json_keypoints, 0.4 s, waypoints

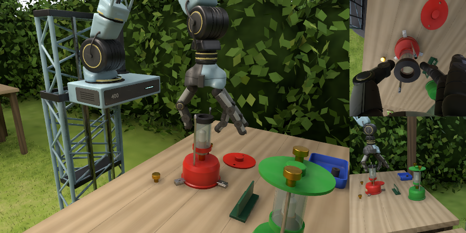R 566 -74 185, 0 1 -100, 96 29 0, 65, tips 0 -46 176, 30 114 166, 0 42 178, -30 112 167. Camera 876 -686 426, -53 79 -31, 83 56 0
{"arm": {"points": [566.0, -74.9, 304.8, 525.1, -86.1, 184.8, 606.5, -61.8, 184.9], "thumb": [0.0, -45.9, 176.1], "index": [30.3, 113.8, 166.2], "middle": [0.0, 42.4, 178.2], "ring": [-30.3, 111.5, 167.2]}}

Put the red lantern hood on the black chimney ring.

{"arm": {"points": [566.1, -74.8, 314.4, 523.1, -86.7, 194.4, 608.7, -61.0, 194.4], "thumb": [0.0, -47.9, 176.1], "index": [30.3, 123.8, 157.7], "middle": [0.0, 44.6, 178.2], "ring": [-30.3, 124.1, 157.0]}}
